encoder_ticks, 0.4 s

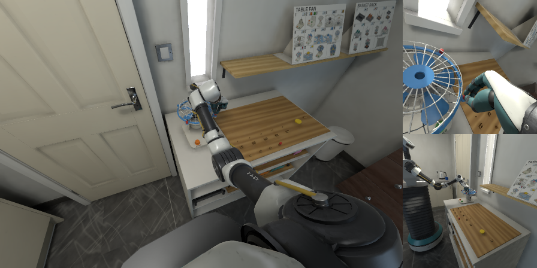R joints 43 9 69 -24 -88 52, 602 -391 188, 2 0 -100, 50 -87 1, 0, tips 16 43 122, 23 55 125, 6 50 123, -10 43 57, -22 42 52. Torso joints 385. Base. Head -26 47. Camera 71 -37 705, 60 -30 -74, -44 -90 1
2535,2147,2834,1780,1048,2636,0,16,43,122,23,55,125,6,50,123,-10,43,57,-22,42,52,385,0,0,2048,1751,2584

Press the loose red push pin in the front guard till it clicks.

2527,2145,2835,1781,1046,2637,0,17,51,120,22,47,122,6,47,122,-11,44,55,-22,42,51,384,0,0,2048,1752,2584
